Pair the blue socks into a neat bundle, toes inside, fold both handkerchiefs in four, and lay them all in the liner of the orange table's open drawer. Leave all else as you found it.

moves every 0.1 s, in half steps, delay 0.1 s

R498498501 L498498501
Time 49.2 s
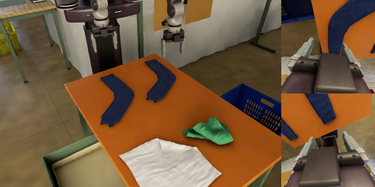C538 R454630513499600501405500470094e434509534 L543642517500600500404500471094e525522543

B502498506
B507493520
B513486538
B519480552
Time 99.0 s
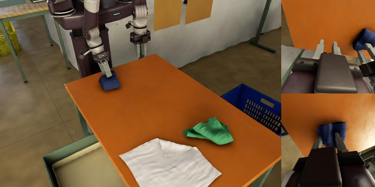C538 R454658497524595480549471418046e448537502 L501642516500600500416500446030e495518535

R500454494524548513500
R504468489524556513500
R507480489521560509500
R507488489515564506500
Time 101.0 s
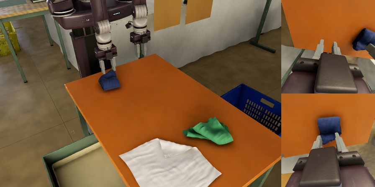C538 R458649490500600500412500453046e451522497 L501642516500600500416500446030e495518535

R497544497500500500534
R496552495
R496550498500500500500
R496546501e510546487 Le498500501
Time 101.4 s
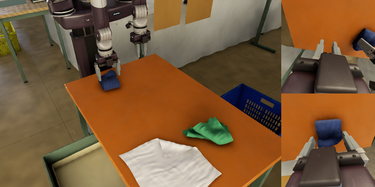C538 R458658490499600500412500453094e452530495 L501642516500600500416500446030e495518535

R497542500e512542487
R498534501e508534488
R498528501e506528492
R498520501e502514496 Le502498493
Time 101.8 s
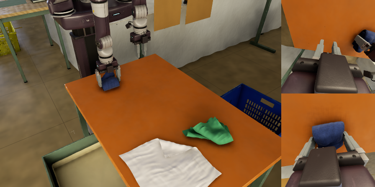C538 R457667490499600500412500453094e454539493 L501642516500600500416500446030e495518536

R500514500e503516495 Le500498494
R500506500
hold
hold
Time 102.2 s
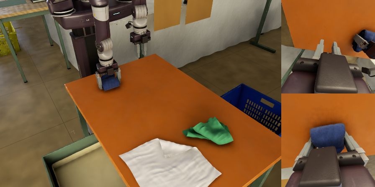C538 R458670489500600500412500453094e454543492 L501642516500600500416500446030e495518535

hold
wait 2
R498498501500500500460
R498498501500500500460
R500498503500500500490
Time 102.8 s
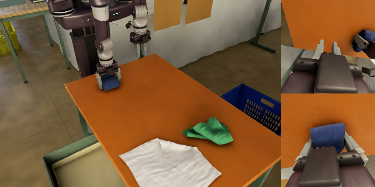C538 R457670489500600500412500453077e454543492 L501642516500600500416500446030e495518535

R500498503500500500490
R498498501500500500490
R500498500499500498490
R500498500499500498490
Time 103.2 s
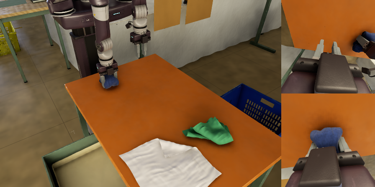C538 R457670489500600500412500453056e454542492 L501642516500600500416500446030e495518535

R498500501500500500490
R498500501500500500490
R500498503500500500490
R500498503500500500490
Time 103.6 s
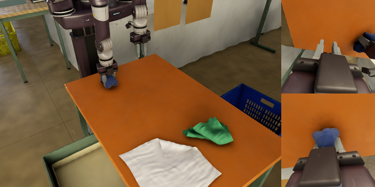C538 R458670489500600500412500453036e454543492 L501642516500600500416500446030e495518535

R498498501500500500490
R498498501500500500490
R498500501500500500490
R498500501500500500490
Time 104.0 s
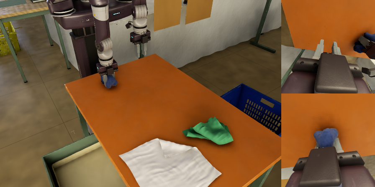C538 R458670489500600500412500453024e454542492 L501642516500600500416500446030e495518535

R498498501500500500490
R498498501500500500490
R498500501500500500490
R498500501500500500490
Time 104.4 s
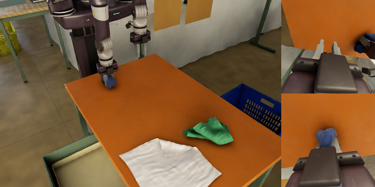C538 R457670489500600501412500453021e454542492 L501642516500600500416500446030e495518535

R501498502498500501490
L498498501
L498496501
hold
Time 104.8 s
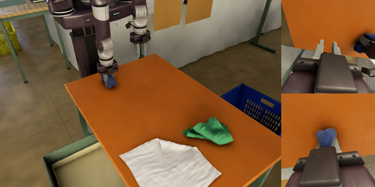C538 R458670489499600500412499453021e454542492 L501642516500600500416500446030e495518535

R498498501
R497490500500498500500 L500498500499506498500
R493464495500494500500 L506498498499522498500
R488444489500486500500 L510498494500536500500
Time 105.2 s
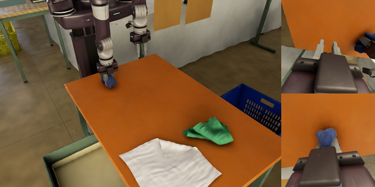C538 R457666489499600500413500451021e453539492 L501642516500600500412500452030e495518535

R486444483500472500500 L512498492500542500500
R484454482500458500500 L512498492500542500500
R486466480500452500500 L511496491500542500500
R483474480498450501500 L511496491500542500500
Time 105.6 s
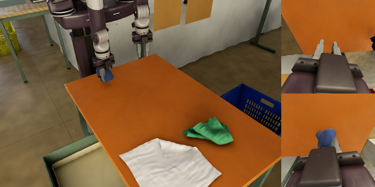C538 R455657485500600500426500433021e449531492 L503642514500600500403500477030e496518535

R485478479498450501500 L512496492499542498500
R485482479500452500500 L512496492499542498500
R486486480500452500500 L512496492500542500500
R488490479500452500500 L512496492500542500500
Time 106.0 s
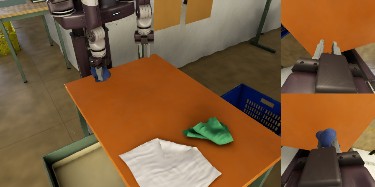C538 R451653481500600500458500409021e444527488 L506641512500600500401500512030e498518535

R488492479501450502500e485494489 L512496492500542500500
R486492480501450502500e480498488 L512496492500542500500
R486492480500450500500e482496491 L512496492500542500500
R485492479499450498500 L511496491499544498500
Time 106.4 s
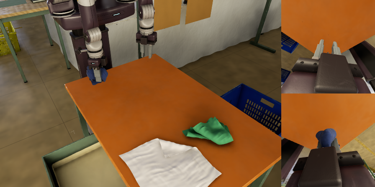C538 R449652477500600500487500401020e442526486 L509640510500600500408500539030e499519535

R485496479500450500500 L511496491500544500500
R485496479500450500500 L512496492500542500500
R485498479498450501500 L512496492500542500500
R483498480498450501500 L512496492499542498500
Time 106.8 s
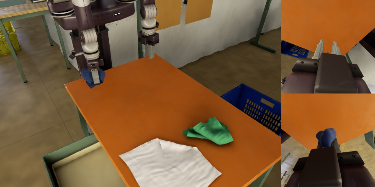C538 R446651472500600500523500403020e438525484 L511640508500600500425500566030e501519535

R483498480500450500500 L512496492499542498500
R486498480500458500500 L510496494500536500500
R491498489497474500500 L506498498500522500500
hold
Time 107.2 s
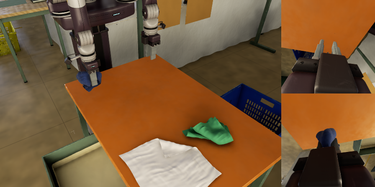C538 R442652467500600500553500415020e435526481 L514639506500600500447500584030e502520535

R500498503500498500500
hold
hold
hold
